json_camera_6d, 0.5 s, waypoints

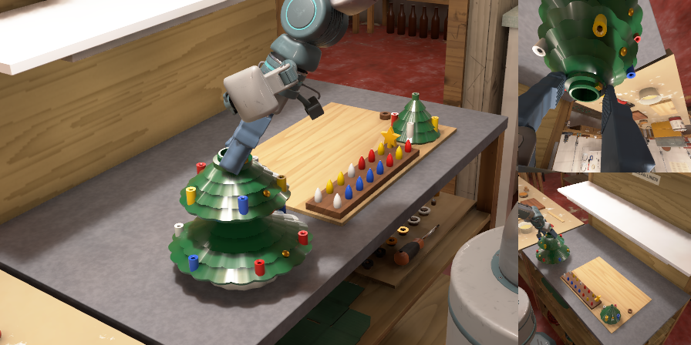R -41 -15 1107, -48 82 30, -5 32 -95, 60. Camera 690, -6 -89 -45
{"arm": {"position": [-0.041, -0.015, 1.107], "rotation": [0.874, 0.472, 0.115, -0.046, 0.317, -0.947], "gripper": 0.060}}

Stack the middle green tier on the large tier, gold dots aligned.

{"arm": {"position": [-0.038, -0.017, 1.108], "rotation": [0.874, 0.472, 0.118, -0.046, 0.321, -0.946], "gripper": 0.051}}
